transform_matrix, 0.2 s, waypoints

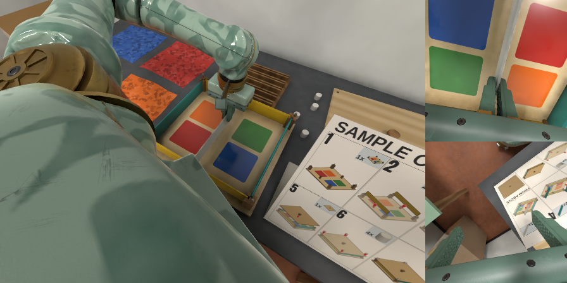R 462 -334 336, 0 0 -100, 0 100 0, 110. L 366 323 85, -1 1 -100, -39 92 1, 5. Base. Head 55 58. Camera 126 57 508, 30 44 -85, 82 -57 0
right matrix: -1.000 -0.001 -0.001 0.462 -0.001 1.000 0.001 -0.334 0.001 0.001 -1.000 0.336; gripper: 0.110
left matrix: -0.922 -0.388 -0.012 0.366 -0.388 0.922 0.009 0.323 0.007 0.013 -1.000 0.085; gripper: 0.005
base: 0.000 0.000 0.000
head: 0.961 1.011

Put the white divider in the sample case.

left matrix: -0.922 -0.388 -0.012 0.366 -0.388 0.922 0.009 0.322 0.008 0.013 -1.000 0.079; gripper: 0.000
